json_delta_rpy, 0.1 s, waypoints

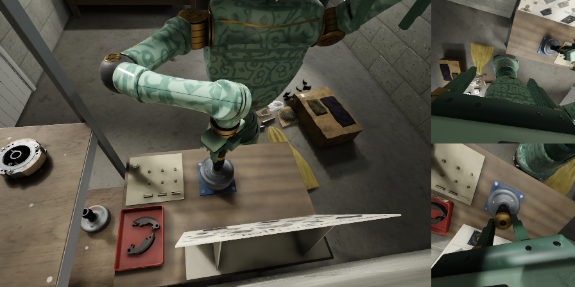R 477 -201 1014, -1 -1 -100, -62 78 0, 35. L 374 138 1322, 3 -1 -100, 0 -100 1, 110. Base. Camera 781 -285 1527, -55 12 -83, 14 99 6

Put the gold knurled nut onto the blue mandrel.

{"right": {"position": {"x": -0.6, "y": 1.3, "z": -0.1}, "rotation": {"roll": -0.1, "pitch": -0.4, "yaw": -0.7}, "grip": 0.00}, "left": {"position": {"x": -0.2, "y": 0.8, "z": -0.7}}, "base": {"forward": 0.3, "left": 0.2, "turn_left": 0.0}}
